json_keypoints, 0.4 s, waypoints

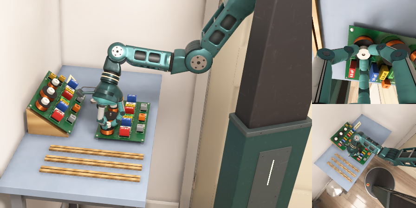R 195 422 51, 0 -2 -100, 73 -69 1, 19, tips 0 -19 152, 15 9 152, -15 9 152. Base. Camera -1089 795 949, 79 -33 -52, -35 -93 7
{"arm": {"points": [195.1, 424.5, 171.2, 180.7, 435.9, 51.0, 209.1, 409.0, 51.4], "thumb": [0.0, -18.8, 151.6], "index": [15.0, 8.7, 152.0], "middle": [-15.0, 8.7, 151.6]}, "base": [0.0, 0.0, 0.000]}

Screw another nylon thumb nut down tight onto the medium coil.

{"arm": {"points": [194.0, 423.1, 172.0, 193.1, 442.5, 51.9, 194.8, 402.1, 52.1], "thumb": [0.0, -20.3, 151.7], "index": [16.1, 9.2, 152.0], "middle": [-16.2, 9.3, 151.7]}}
